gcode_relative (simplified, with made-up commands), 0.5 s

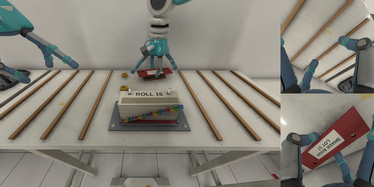R 511 -60 34, 0 0 -100, 98 21 0, 42, tips 0 -28 123, 92 0 112, 0 27 123, -92 0 112. L 364 248 123, 0 0 -100, -100 0 0, 57, tips 0 35 124, 96 0 109, 0 -35 123, -96 0 109. Base. Head 0 43. Camera 160 0 235, 73 0 -68, 0 -100 0

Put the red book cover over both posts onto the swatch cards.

T1 G91 G1 X-85.0 Y19.5 Z64.1 A0.0 B0.1 C-4.5 S27.1
T1 M100 (thumb) 0.0 1.1 -0.1
T1 M100 (index) -5.9 0.0 3.9
T1 M100 (ring) 7.7 0.0 5.5
